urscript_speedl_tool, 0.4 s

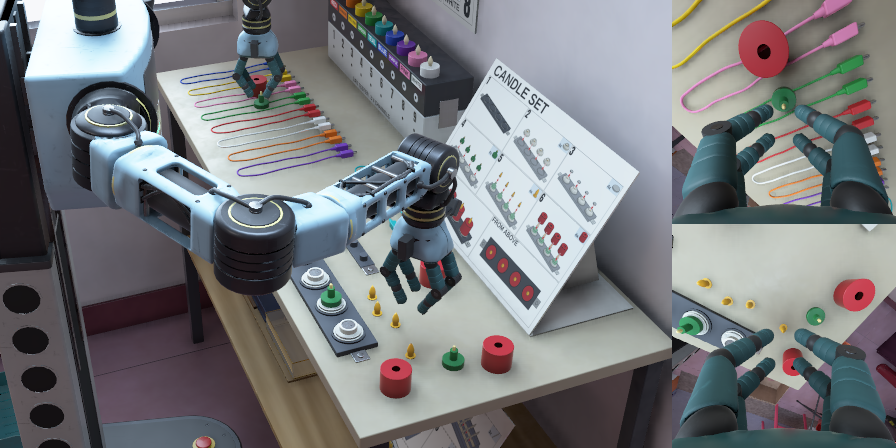R 122 904 1161, 0 100 0, 80 0 -60, 20, tips 18 -18 131, 19 19 131, -19 18 131, -19 -18 131. L -163 962 1952, 0 100 0, 100 0 -9, 21, tips 19 19 131, 19 -19 131, -19 -18 131, -19 18 131. Base. Camera 1015, 0 56 83, 100 0 0

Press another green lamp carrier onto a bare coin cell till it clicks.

speedl(in_tool([0.000, 0.000, 0.000, 0.00, 0.00, 0.00]), a=5) # right
rq_move(208) # right
set_thumb([0.000, 0.000, 0.000]) # right
set_index([0.000, 0.000, 0.000]) # right
set_middle([0.000, 0.000, 0.000]) # right
set_ring([0.000, 0.000, 0.000]) # right
speedl(in_tool([-0.003, 0.000, 0.022, 0.00, 0.00, 0.00]), a=5) # left
rq_move(206) # left
set_thumb([0.000, 0.000, 0.000]) # left
set_index([0.000, 0.000, 0.000]) # left
set_middle([0.000, 0.000, 0.000]) # left
set_ring([0.000, 0.000, 0.000]) # left
set_base([0.000, 0.000, 0.000])
